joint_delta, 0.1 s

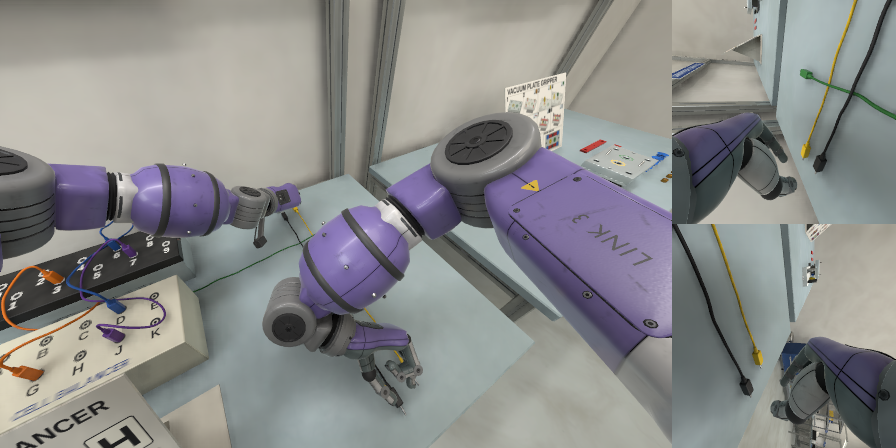R joints 110 -1 -127 110 -69 105 -29, 217 -102 67, -66 -40 -64, 51 -86 0, 12, tips 15 27 124, 15 66 125, 6 44 74, -10 40 66. L joints 109 35 -123 86 5 -30 43, 666 159 67, 67 38 -64, -49 87 0, 12, tips 15 -27 124, 15 -66 125, 7 -43 74, -10 -40 66. Torso joints 471. Base. Head 0 46. Camera 147 0 512, 70 0 -72, 0 -100 0

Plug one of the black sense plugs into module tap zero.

R497499497498496497500501t500500500i500500500m500500500r500500500 L494499503496495501502501t500500500i499500500m500500500r500500500 B500500500
